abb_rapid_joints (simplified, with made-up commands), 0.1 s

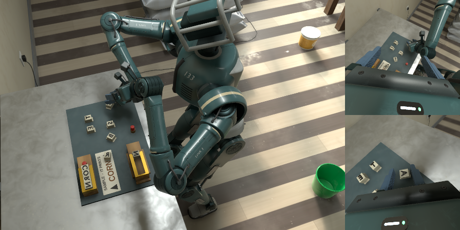R joints 101 22 -124 128 -129 103 148, 416 -175 74, 62 -47 -63, -60 -80 0, 42. L joints 80 37 -37 128 -89 89 15, 372 50 349, 36 -65 -66, -92 -37 -13, 110. Torso joints 397. Base. Camera 440 861 1231, -19 -58 -79, -95 30 0
T_ROB_R: MoveAbsJ [101.1,22.2,-124.4,128.5,-129.5,103.1,147.6], v10, fine, tool0;
T_ROB_R: g_MoveTo 41.8;
T_ROB_L: MoveAbsJ [80.0,37.3,-36.9,127.5,-89.4,88.8,15.3], v10, fine, tool0;
T_ROB_L: g_MoveTo 110.0;
Set_torso [397.0];
Set_base [0.0,0.0,0.0];

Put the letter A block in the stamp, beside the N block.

T_ROB_R: MoveAbsJ [99.8,22.1,-125.5,127.3,-131.2,102.3,147.8], v60, fine, tool0;
Set_base [-0.1,0.1,0.0];
